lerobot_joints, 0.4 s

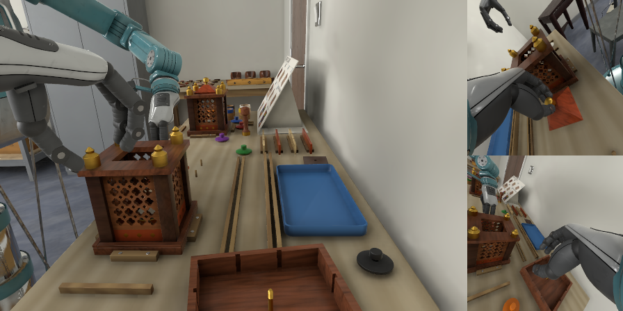R joints 30 65 -43 115 85 -37 -7, 421 -204 1060, 3 35 -94, 74 62 25, 36, tips 15 21 124, 24 72 125, 6 73 125. L joints 48 52 -78 105 79 -42 -36, 367 156 925, 0 0 -100, -20 98 0, 13, tips 15 -32 124, 24 -60 125, 7 -60 125. Torso joints 449. Base. Camera 590 -494 1153, -9 94 -34, 100 8 -5
{"right_j1.pos": 30.0, "right_j2.pos": 65.4, "right_j3.pos": -42.7, "right_j4.pos": 115.2, "right_j5.pos": 84.6, "right_j6.pos": -37.4, "right_j7.pos": -7.1, "right_grip.pos": 38, "right_thumb_x.pos": 15.1, "right_thumb_y.pos": 21.2, "right_thumb_z.pos": 124.0, "right_index_x.pos": 23.9, "right_index_y.pos": 72.4, "right_index_z.pos": 125.2, "right_middle_x.pos": 6.5, "right_middle_y.pos": 72.6, "right_middle_z.pos": 125.1, "left_j1.pos": 47.8, "left_j2.pos": 52.2, "left_j3.pos": -77.7, "left_j4.pos": 104.9, "left_j5.pos": 79.1, "left_j6.pos": -42.2, "left_j7.pos": -36.2, "left_grip.pos": 14, "left_thumb_x.pos": 15.2, "left_thumb_y.pos": -31.9, "left_thumb_z.pos": 123.6, "left_index_x.pos": 23.7, "left_index_y.pos": -60.2, "left_index_z.pos": 125.2, "left_middle_x.pos": 6.7, "left_middle_y.pos": -60.3, "left_middle_z.pos": 124.6, "t1.pos": 448.9, "forward.pos": 0.0, "left.pos": 0.0, "turn_left.pos": 0.0}

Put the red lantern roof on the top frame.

{"right_j1.pos": 29.9, "right_j2.pos": 65.4, "right_j3.pos": -42.7, "right_j4.pos": 115.2, "right_j5.pos": 84.6, "right_j6.pos": -37.4, "right_j7.pos": -7.0, "right_grip.pos": 38, "right_thumb_x.pos": 15.2, "right_thumb_y.pos": 21.3, "right_thumb_z.pos": 124.0, "right_index_x.pos": 24.6, "right_index_y.pos": 72.6, "right_index_z.pos": 125.2, "right_middle_x.pos": 6.2, "right_middle_y.pos": 73.1, "right_middle_z.pos": 125.0, "left_j1.pos": 48.3, "left_j2.pos": 52.6, "left_j3.pos": -77.4, "left_j4.pos": 105.7, "left_j5.pos": 79.4, "left_j6.pos": -42.9, "left_j7.pos": -35.7, "left_grip.pos": 0, "left_thumb_x.pos": 17.2, "left_thumb_y.pos": -47.9, "left_thumb_z.pos": 118.7, "left_index_x.pos": 21.9, "left_index_y.pos": -50.9, "left_index_z.pos": 122.1, "left_middle_x.pos": 6.4, "left_middle_y.pos": -53.2, "left_middle_z.pos": 121.5, "t1.pos": 448.9, "forward.pos": 0.1, "left.pos": -0.1, "turn_left.pos": 0.0}
